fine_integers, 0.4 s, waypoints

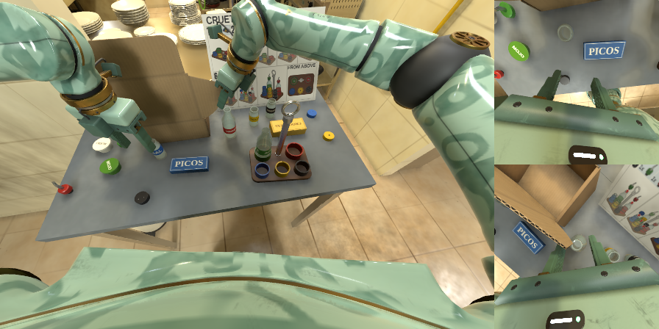R 556 83 154, 17 38 -91, 91 -40 0, 46. L 379 279 153, 0 -1 -100, -15 -99 1, 58. Base. Camera 145 3 470, 51 2 -86, 4 -100 0
55644,8267,15412,-23986,-15625,-5170,4565,37928,27917,15276,31274,-2384,-25,5792,0,0,0

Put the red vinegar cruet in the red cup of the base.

55095,7959,11648,-23989,-15623,-5168,4565,37925,27914,15277,31273,-2384,-24,5792,3,-2,-1
